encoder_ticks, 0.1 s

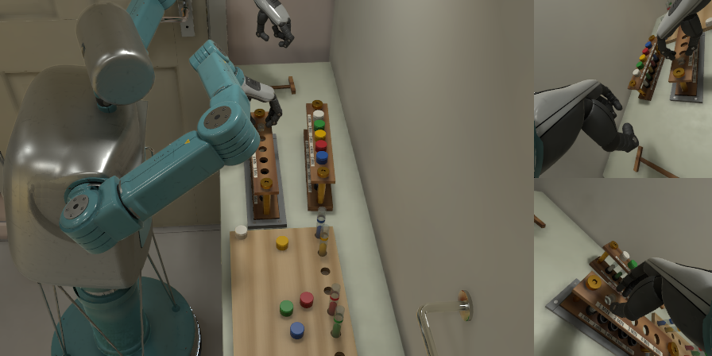R joints 129 -11 -92 93 77 -93 104, 446 136 137, 5 -1 -100, 100 -1 5, 23, tips 15 28 124, 21 66 125, 4 66 125. L joints 142 75 -101 100 113 -77 -13, 499 355 210, 0 0 -100, -76 65 0, 19, tips 17 -23 106, 17 -71 107, 6 -43 75. Torso joints 191. Base. Camera 367 -965 1066, 6 70 -72, 100 -8 0
3521,1919,1005,3109,2920,995,3237,23,15,28,124,21,66,125,4,66,125,3660,2899,897,3183,3335,1166,1902,19,17,-23,106,17,-71,107,6,-43,75,191,0,0,2048

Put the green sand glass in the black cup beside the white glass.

3529,2003,1018,3180,2928,987,3221,25,15,26,124,21,66,125,4,66,125,3660,2897,897,3182,3334,1167,1902,19,18,-23,106,17,-71,107,6,-43,75,191,0,0,2048
